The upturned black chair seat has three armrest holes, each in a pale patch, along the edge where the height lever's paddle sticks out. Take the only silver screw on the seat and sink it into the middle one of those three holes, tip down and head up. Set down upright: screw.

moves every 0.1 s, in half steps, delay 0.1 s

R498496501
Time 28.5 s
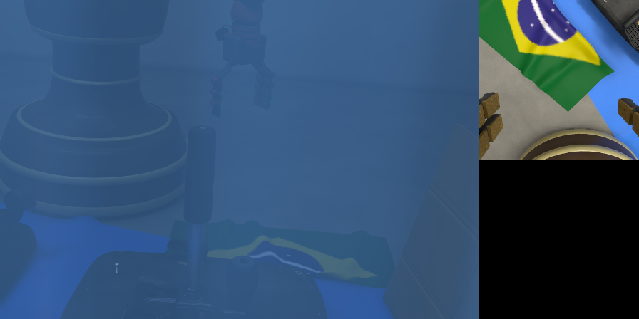C521 R507613629499600500427500431132e493441641

R500502500
R500512500e502522499
R500522500e500532500
R498520501
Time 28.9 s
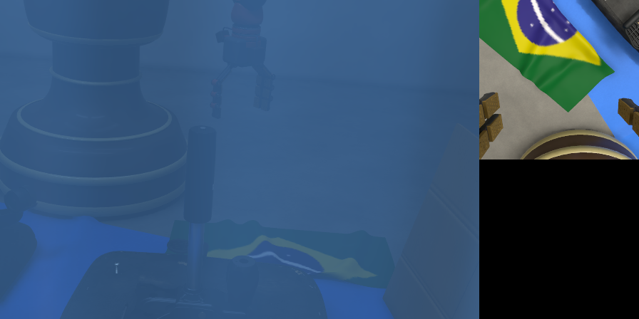C521 R507615629499600500427500431132e493442641

hold
hold
hold
hold
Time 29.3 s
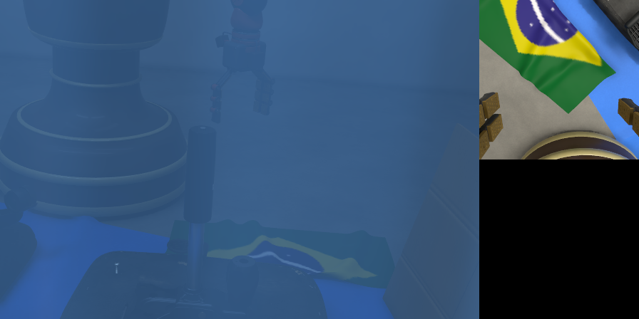C521 R507617629499600500427500431132e493445641

hold
R483502480499504498460
R465510458499508498460
R447520434500512500460
R438526423500514500500
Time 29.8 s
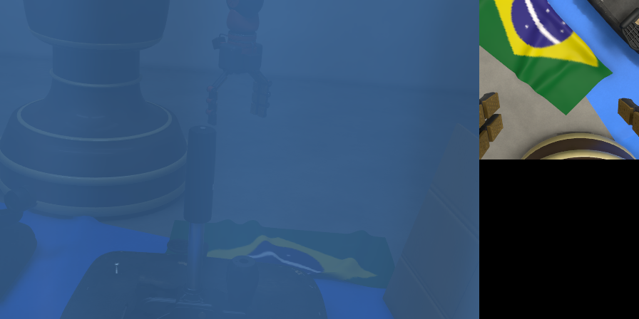C521 R503619624500600500425500434132e488447635

R434530416499516498460
R432530417496516498460
R435530418493516497460
R435532418491514496460
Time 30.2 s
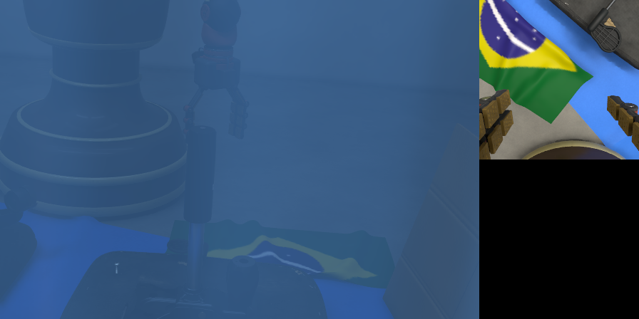C521 R490626608501600499418500442104e475454623

R435536418490516494460
R435536415489518493460
R435538415489520493460
R435538415489518493460
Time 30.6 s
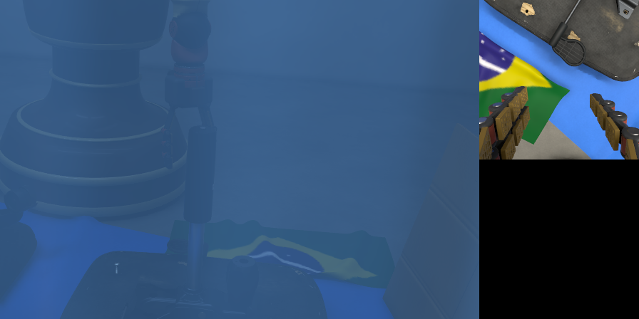C521 R477634591504600493412500453067e463463614

R436542417487518494463
R437544419487518494500
R438548420488518496500
R437550421488516496500
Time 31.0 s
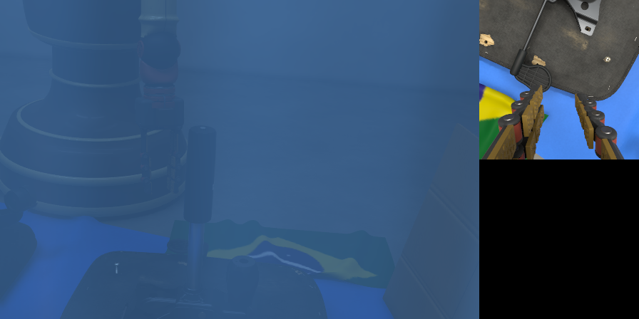C521 R465643575506599485407500464031e450474609

R440556424486514497500
R445560431486514497500
R454562443489512497500
R464556456491508496500
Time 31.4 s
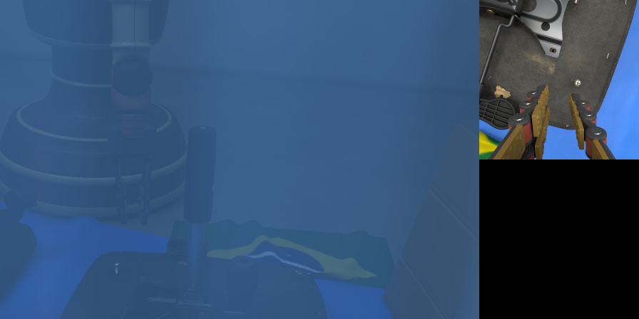C521 R455654562506597478404500473025e442486608

R478546476495504499500
R490532487
R497516495497500499500
hold
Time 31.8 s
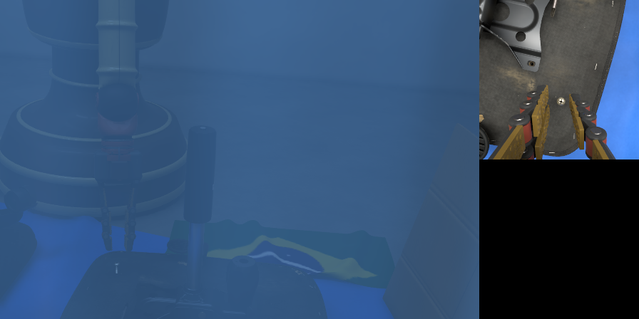C521 R450664556506596474403500477025e437499610

hold
hold
R498496501
R498498501
R497512499496500498500
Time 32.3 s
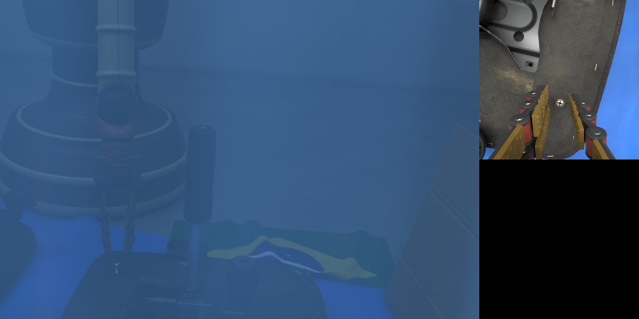C521 R450665556506596473403500476025e437500610

R497526499492500498500
R497534502
R498528501
R500520500
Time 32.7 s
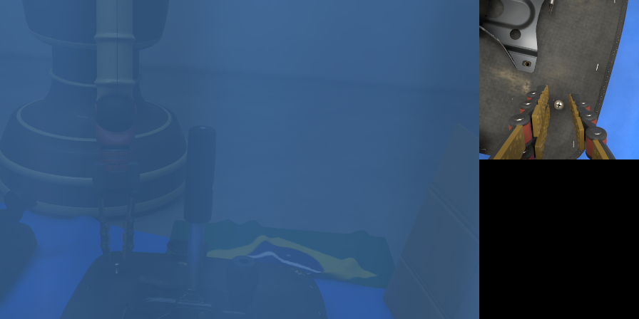C521 R449670556507595470403500476025e436507613

R500512500
R500504500
hold
hold
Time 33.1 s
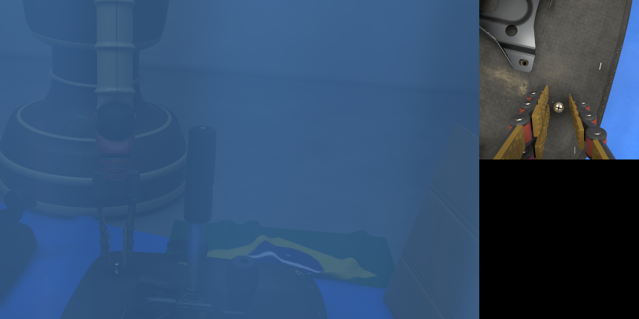C521 R449673556507595470403500476025e436510614

hold
hold
R498494501
R498492501
hold
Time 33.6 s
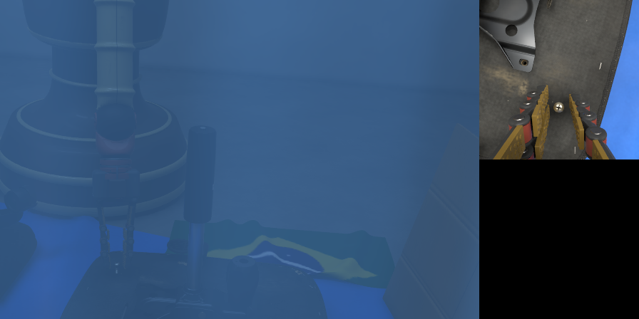C521 R449673556507595470403500476025e436510614

hold
hold
R500496500500500500474
hold
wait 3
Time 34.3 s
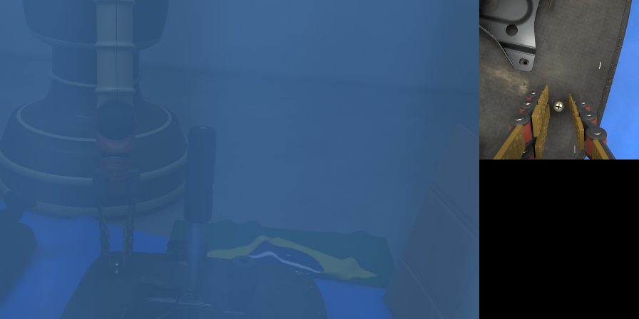C521 R449673556507595470403500476025e436509613

hold
hold
hold
hold
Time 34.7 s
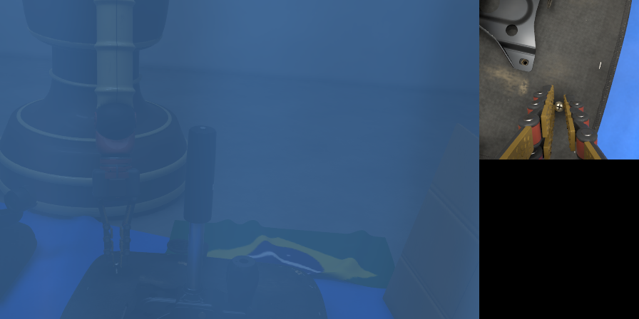C521 R449673556507595470403500476011e436509613

hold
hold
hold
R503478501
R511458503500498500500
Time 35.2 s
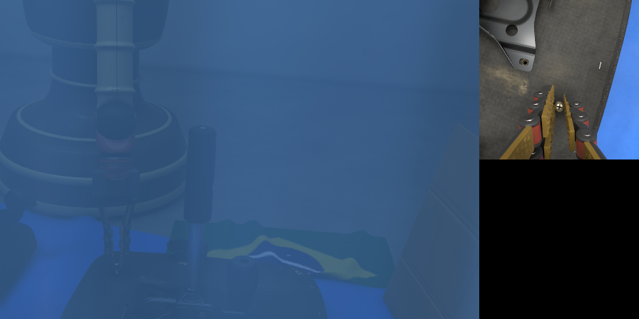C521 R449673556507595470403500476011e436508613

R535440505500494500500
R558440515500490500500
R582446516500486500500
R594456521500482500500
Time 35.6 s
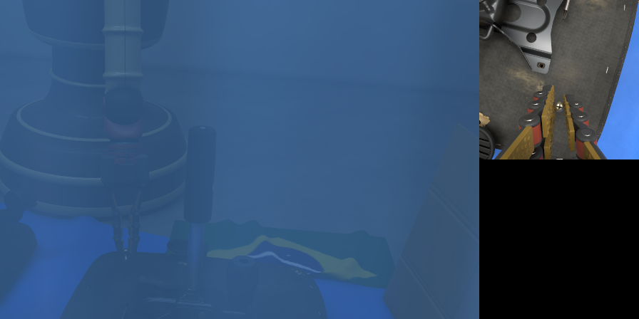C521 R456664557508595470404500473011e441499611

R604468522500480500500
R607478522502480499500
R608486524502482499500
R608492521500482500500
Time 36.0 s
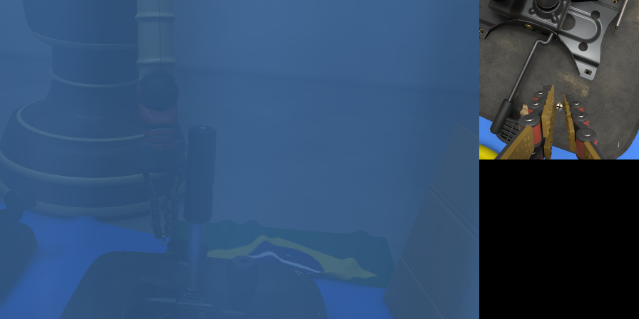C521 R477657561512595472409500460011e456493615

R608500524499482498500
R609508523499482498500
R604520526500482500500
R602528523500484500500
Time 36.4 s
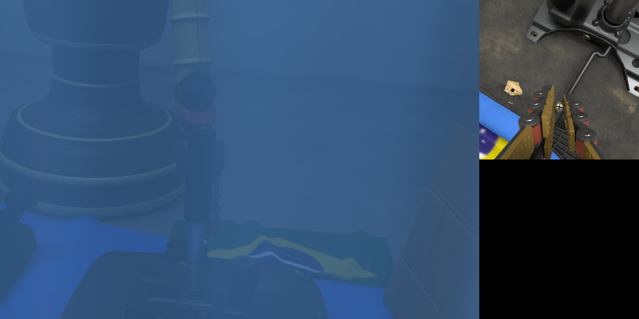C521 R496658565515595474413500450011e465496620

R582538521499486498500
R563542516499490498500
R535540512499494498500e501572530
R519530505e492562526
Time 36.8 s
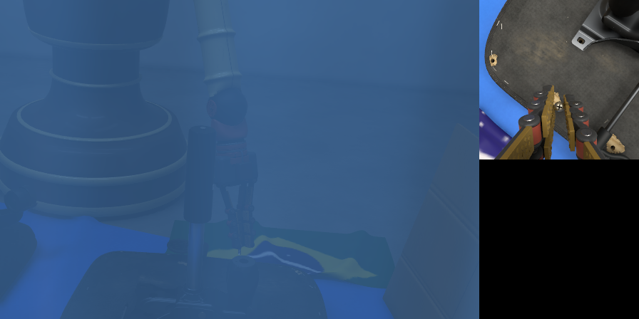C521 R513666569517595475419500442011e471508628

R504516502
hold
hold
hold
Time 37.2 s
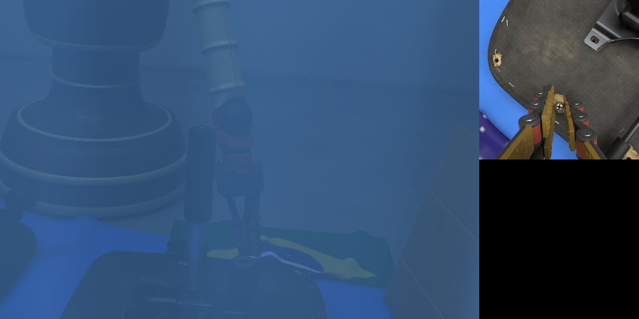C521 R515670569518595475419500441011e470515631

hold
R495502503
R494506506
R494510506
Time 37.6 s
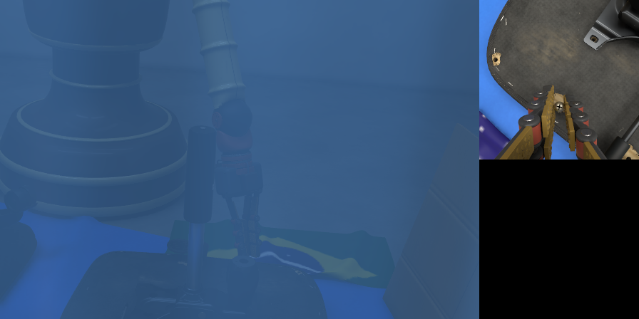C521 R515671570518595475419500441011e470516631

R498506501
R498504501
R500500500
R502500499
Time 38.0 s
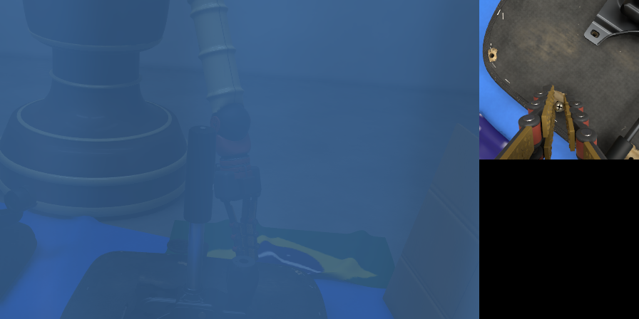C521 R514673570518595475419500441011e469518632

R500502500
R499504503
R498504504
hold
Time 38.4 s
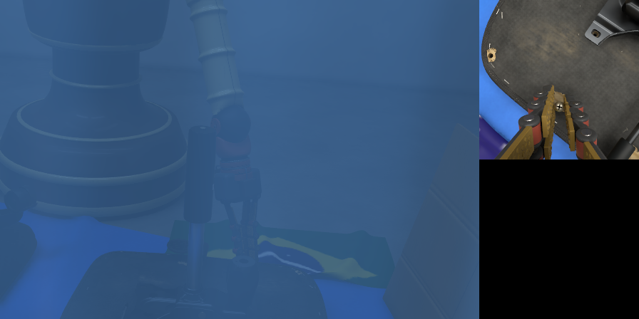C521 R515674570518595475419500441011e469520633

hold
hold
R500496500500500500519
hold
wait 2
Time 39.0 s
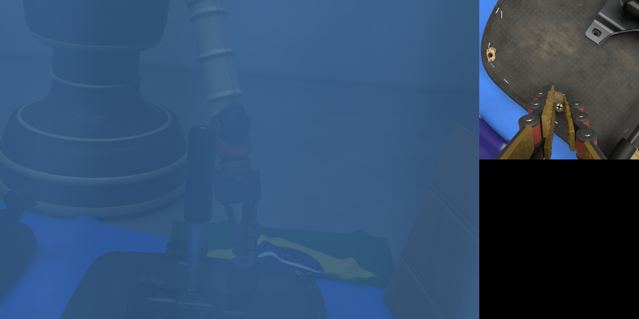C521 R515675570518595475419500441011e469520633

hold
hold
R498496501
hold
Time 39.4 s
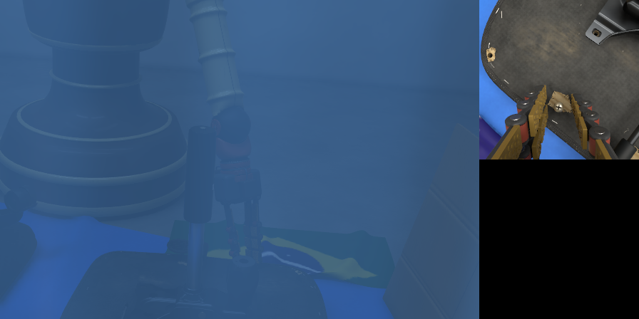C521 R515675570518595475419500441030e469520633

R498484501
R500464500
R501434497
R500412500
R498404501
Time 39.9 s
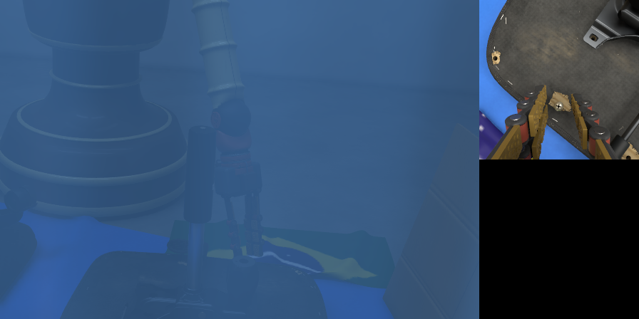C521 R515669570518595475419500441030e471512630

R498416501
R498444501
R500472500
hold
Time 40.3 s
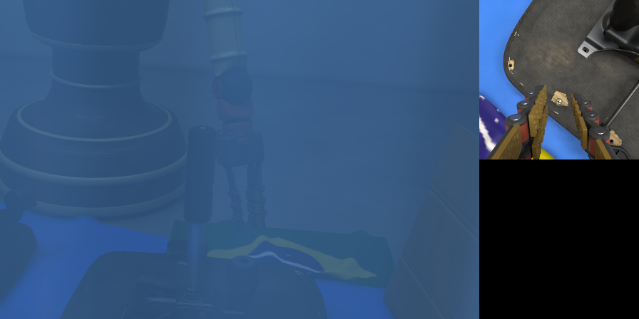C521 R515652570518595475419500441030e474492625

hold
hold
hold
hold
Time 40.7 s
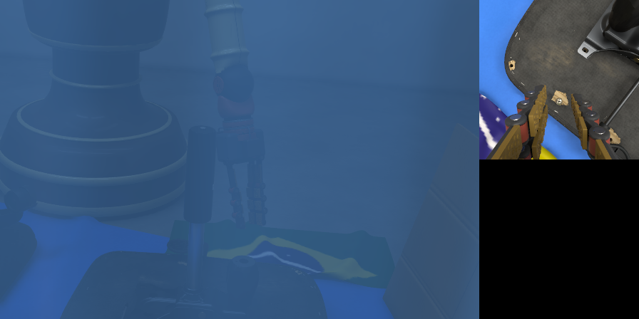C521 R515652570518595475419500441030e474492625

hold
hold
hold
hold
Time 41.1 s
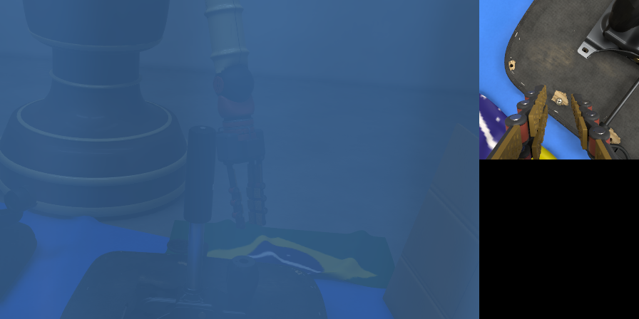C521 R515652570518595475419500441030e474492625

hold
hold
hold
hold
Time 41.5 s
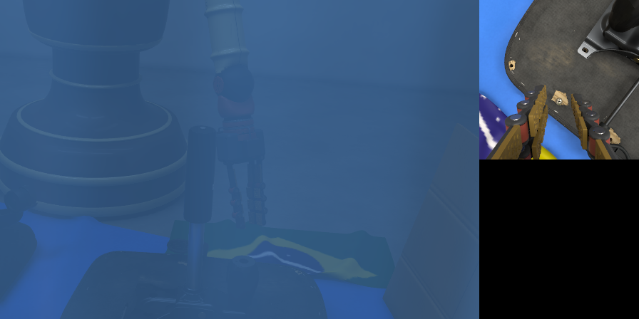C521 R515652570518595475419500441030e474492625

done
